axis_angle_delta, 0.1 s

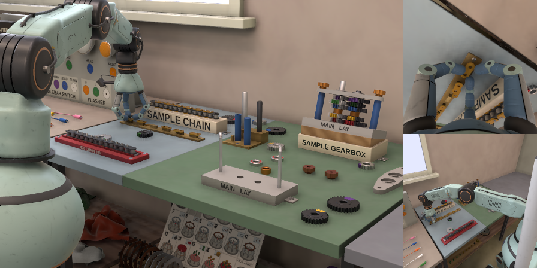R 584 354 15, 0 1 -100, 100 -1 0, 19, tips 0 -18 133, 16 9 133, -15 8 134. Base. Camera -635 -969 480, 73 62 -28, 64 -77 -1

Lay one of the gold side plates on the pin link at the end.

position: 0.0 0.0 -0.1; gripper: 0.3; thumb: 0.0 0.2 -0.2; index: -0.5 -0.3 -0.4; middle: 0.5 -0.3 -0.4
base: 0.0 0.0 0.0
